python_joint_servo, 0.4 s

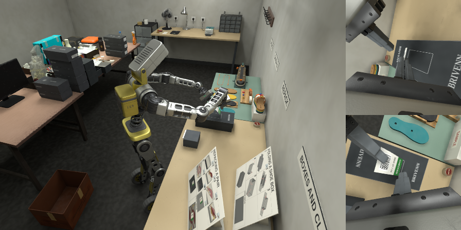R joints 74 32 -67 64 -103 73 -51, 630 -189 199, 31 27 -91, 94 -23 25, 0. L joints 74 6 -81 55 -81 38 -108, 605 -121 190, 30 -74 -60, -47 43 -77, 0. Torso joints 470. Base. Camera -328 -1241 1141, 36 72 -59, 89 -45 -1
right.servo_j([1.299, 0.559, -1.170, 1.118, -1.792, 1.281, -0.892])
right.gripper.move(0.000)
left.servo_j([1.283, 0.104, -1.420, 0.954, -1.414, 0.659, -1.879])
left.gripper.move(0.000)
torso.move(0.470)
base.move(0.000, 0.000, 0.000)

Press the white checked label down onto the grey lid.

right.servo_j([1.295, 0.554, -1.172, 1.112, -1.794, 1.275, -0.894])
left.servo_j([1.273, 0.098, -1.416, 0.940, -1.409, 0.659, -1.900])
